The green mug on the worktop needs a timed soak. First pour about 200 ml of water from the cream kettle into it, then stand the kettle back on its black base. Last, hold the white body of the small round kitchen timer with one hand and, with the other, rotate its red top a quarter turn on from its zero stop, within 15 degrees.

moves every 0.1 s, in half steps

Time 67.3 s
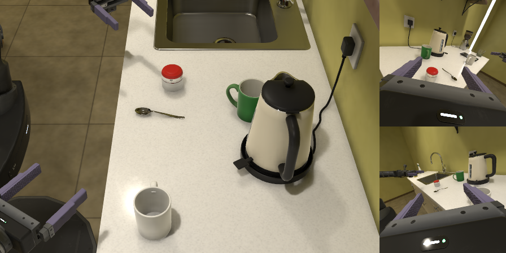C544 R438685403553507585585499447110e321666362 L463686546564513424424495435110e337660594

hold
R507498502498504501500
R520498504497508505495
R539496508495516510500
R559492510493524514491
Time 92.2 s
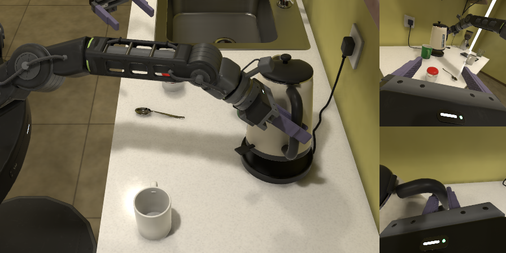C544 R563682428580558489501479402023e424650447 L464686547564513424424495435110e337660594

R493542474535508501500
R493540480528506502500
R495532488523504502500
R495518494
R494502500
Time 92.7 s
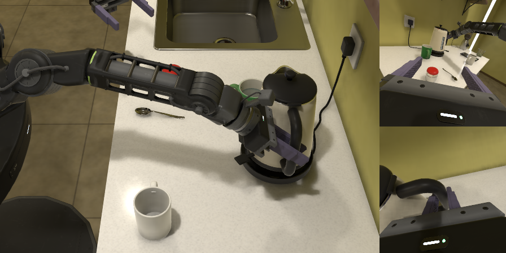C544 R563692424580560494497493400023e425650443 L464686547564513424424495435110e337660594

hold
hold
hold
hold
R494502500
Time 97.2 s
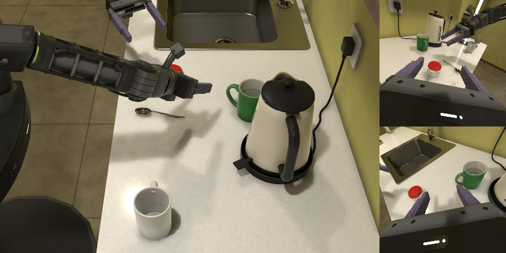C544 R505698493544559568584500446075e401622426 L472695542552526419416498446101e354657596

R450506591503464500500 L538542477522518510500
R450504586502464499504e520516533 L540542479523518509496
R446504581502464499500e519516534 L540542479522518507500
R447504573503468500500 L537538481519516507500
R460502551503476500500 L527526485515512505500
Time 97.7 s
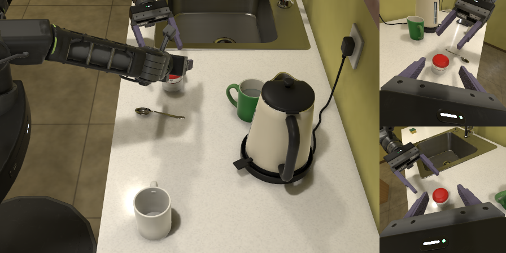C544 R491700519517558580598500479079e406626434 L484707536533547418407500463093e378656593

R472500529500484500500 L515516490510508505500
R484498512 L506508495
R494498502 L500500497503500500500
R499498498503500500500
hold
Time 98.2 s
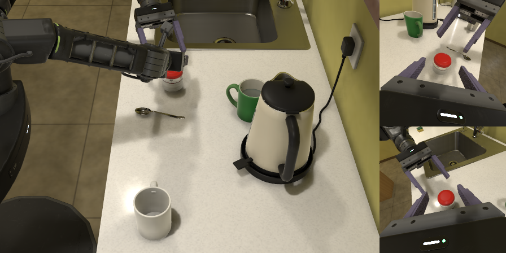C544 R488700521513557581599500484079e408627435 L486709536530550419406500465093e383657592

R500498497500500500500
R499498498
hold
hold
R497498497
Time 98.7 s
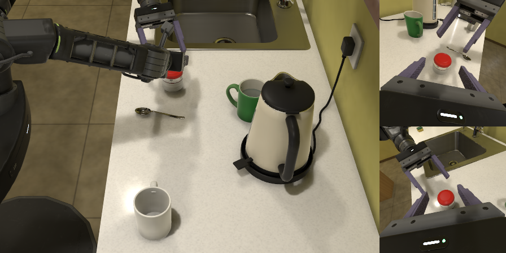C544 R489700521513558581599500484079e408628436 L486709536530550419406500465093e382657592

L497498497
L496496495
hold
hold
hold
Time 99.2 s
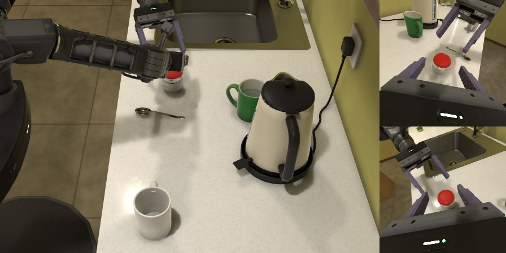C544 R488700521513558581599500484079e408627436 L485709535530550419406500465093e382656592

R498502501 L502510487495500497497
R500508506 L506522473489500496495
R501518510 L510532465485500495500
R502522514 L513536460483500493500
R500526518 L511536461486500493495
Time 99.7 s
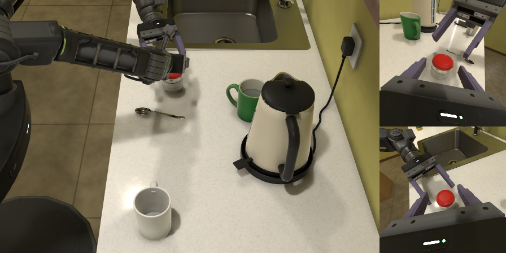C544 R489704524513558581599500484079e410629437 L488716529531540414406500466088e385666594

R499528517 L508534467488500495494
R499526511 L506530476
R498524507 L504524483
R500520503 L502516487
R499520498 L501512492500498500468
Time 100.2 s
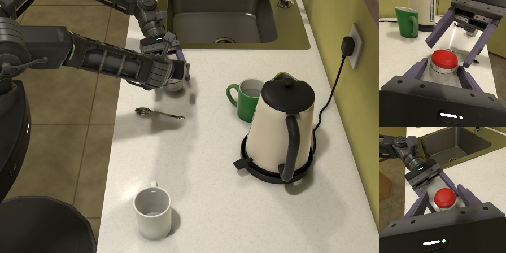C544 R490712527513558581599500484079e413633439 L490724523532534412406500466078e388675595

R499516498 L500506494
R497510500
hold
R497500497
R497500497500500500473
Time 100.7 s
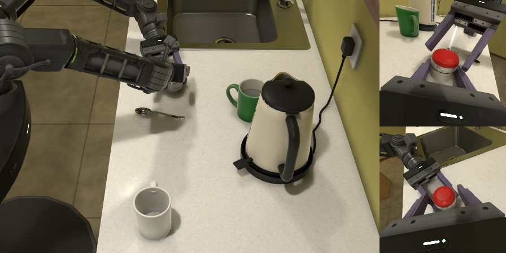C544 R489715527513558581599500484079e414634439 L490725522533534412406500465061e388675595

hold
hold
hold
hold
hold
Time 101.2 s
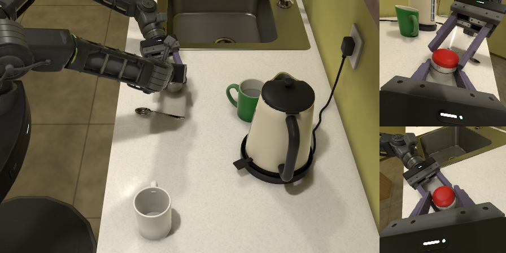C544 R490715527513558581599500484061e414634439 L490725522533534412406500465061e388675595

hold
hold
hold
hold
R497498497500508500500
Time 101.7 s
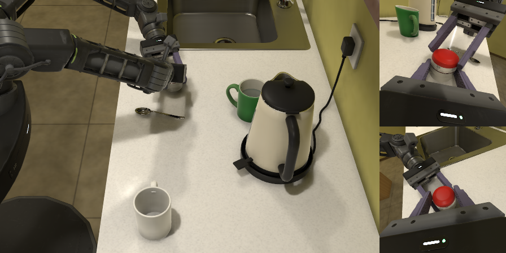C544 R490715527514558580598500483061e414634439 L490725522533534412406500465061e388675595

R499496498500518500500
R500496497500528500500
R502496499502534499500
R500496497502536499500e475478495
R502496496500536500500
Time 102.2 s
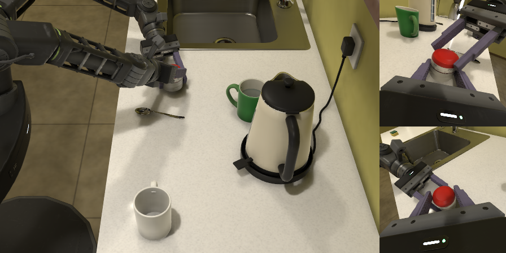C544 R490715527538557573589500454061e408628437 L490724522533534412406500465061e388676595

R500496497500534500500
R500498497500534500500e470484529
R499500496500534500500 L497500497
R499500498500536500500
R500500497500538500500
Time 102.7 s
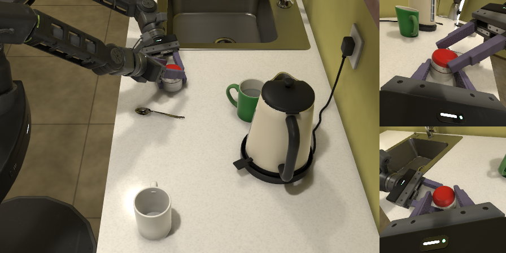C544 R490715527557557558571500430061e396623449 L490725522533534412406500465061e388676595

R500500494500538500500e419510605
R500500494500536500500e418522601
R502500496498538501500
R502498496500538500500
R499498496500536500500
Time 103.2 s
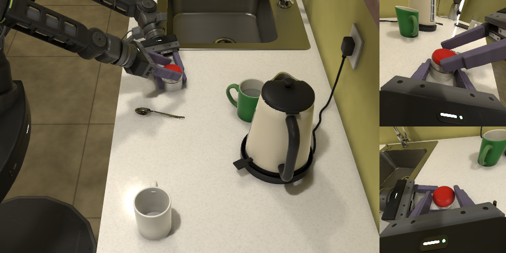C544 R491715526575558532539500408061e375629474 L490725522533533412406500465061e388676595

R499498496500536500500
R499498496499538498500e470538545
R499498496499538498500
R502500496499538498500e507524520
R500500494500536500500e522520513
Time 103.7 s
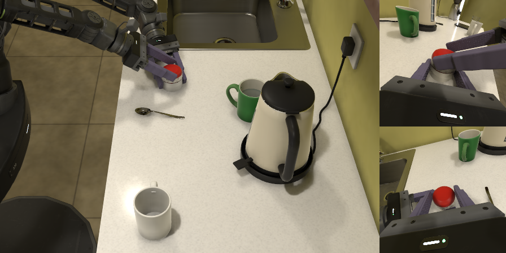C544 R491714525582558502503500400061e369638484 L490725522533533412406500465061e388676595

R499500496500534500500e529520509
R499500496500530500500e532518506
R499500496500526500500e532516506
R499500496500516500500
R499500498
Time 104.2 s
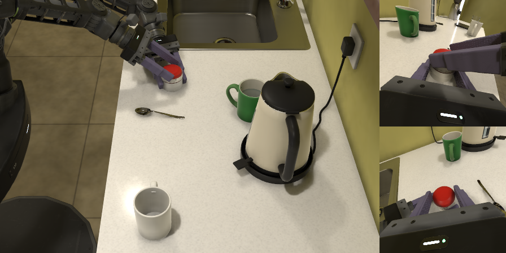C544 R491714525580558484480500402061e376642486 L490725522533534412406500465061e388675595

hold
hold
R499500498500498500515 L499498498502500499524
hold
hold
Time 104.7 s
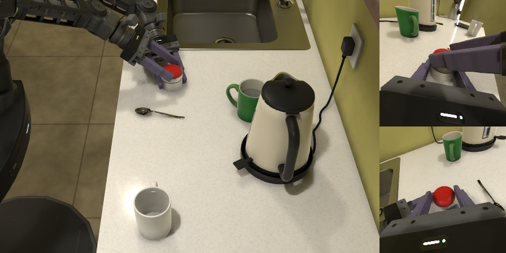C544 R491714525580558485481500402061e375642486 L490725522533534412406500465061e388676595

hold
hold
R499496498
hold
hold
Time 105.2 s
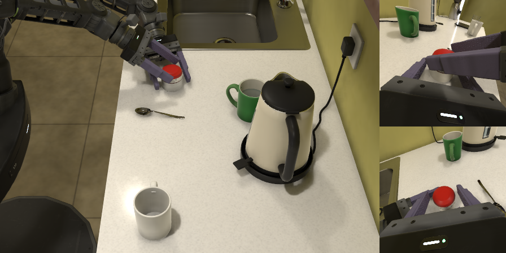C544 R491715525580558485481500402076e376642486 L490725522533534412406500465085e388675595

R499492498 L497496500
R497480497e512488487 L496488501
R495464497500500500503e514478477 L494476508501500502503
R490446495 L490462519503500503500
R479434491500500500512 L485448532508500503508
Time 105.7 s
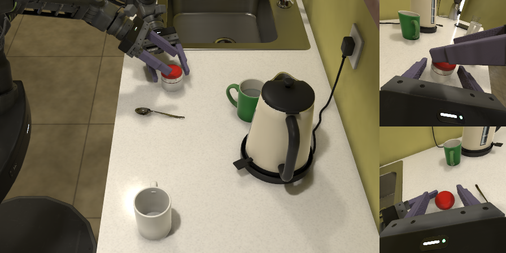C544 R490707524580558485481500402076e377637482 L489720525533535412406500465085e386672595

R461432483 L480440544518500506500
R449432478499500498521 L478438554522500507508
R448432477 L478438557523502509500
R456442480500502500506 L480446550521502509500
R470458484 L486462533517500507500
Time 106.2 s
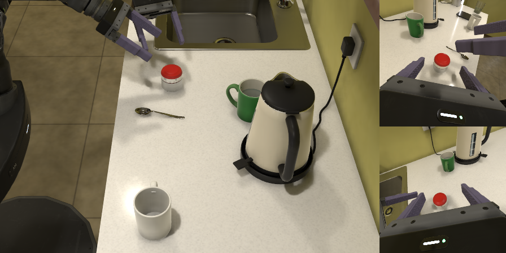C544 R478688520580557485481500402100e368626471 L484703540529555422406500465098e381652590

R481474490 L490478519510500505500
L495490507
L497496500500500500503
hold
hold
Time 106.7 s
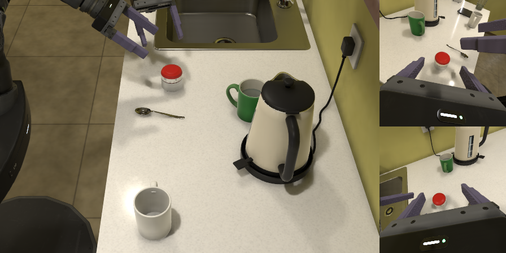C544 R476687519580558484481500402100e367624469 L483701542529557423406500465098e380649589

hold
hold
hold
hold
hold
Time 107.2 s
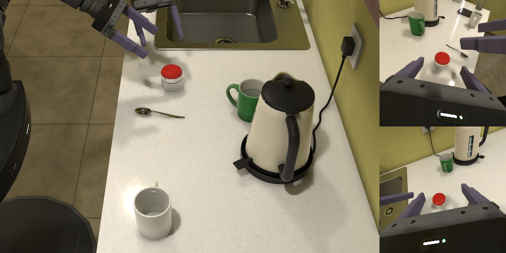C544 R476687519580558484481500402100e367624469 L483701542529557423406500465101e380649589

hold
hold
hold
hold
hold
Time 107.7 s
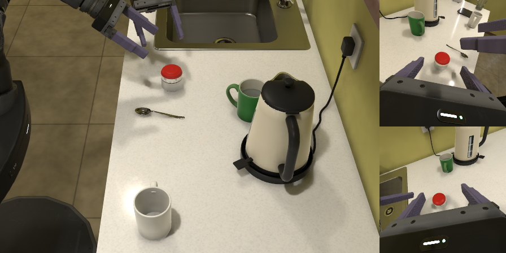C544 R476687519580558484481500402100e367624469 L483701542529557423406500465101e380649589

hold
hold
hold
hold
hold
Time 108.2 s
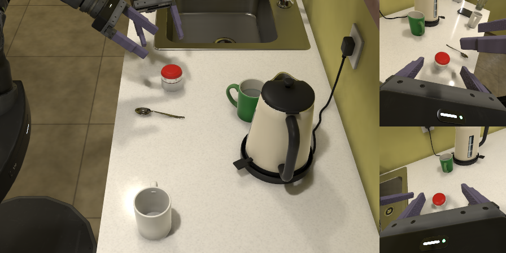C544 R476687519580558484481500402100e367624469 L483701542529557423406500465101e380649589

done
